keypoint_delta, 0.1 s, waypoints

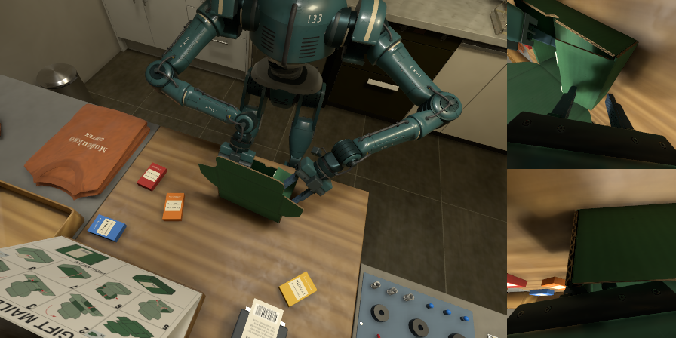R -41 772 451, -25 82 -51, 95 10 -29, 25. L 146 713 375, -65 72 -24, 75 55 -36, 54. Base. Camera 1594, 4 84 54, 100 -5 0

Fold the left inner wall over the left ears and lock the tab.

R500506501505499496496499499 L496502502506499493510509491 B500500500
